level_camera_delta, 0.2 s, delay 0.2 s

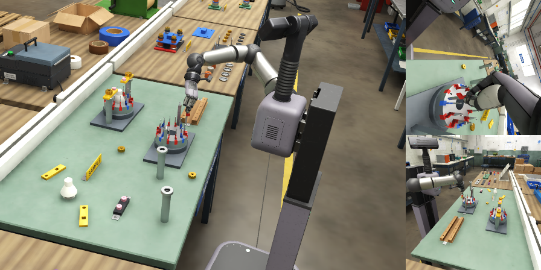R 33 837 1599, -23 97 -11, 17 -7 -98, 0, tips 13 32 105, 14 45 106, 5 37 61, -9 34 54. Base. Camera 1000, 6 51 86, 99 -11 0

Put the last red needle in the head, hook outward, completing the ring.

R494516473498494501500t500502499i500498499m500500500r500500501
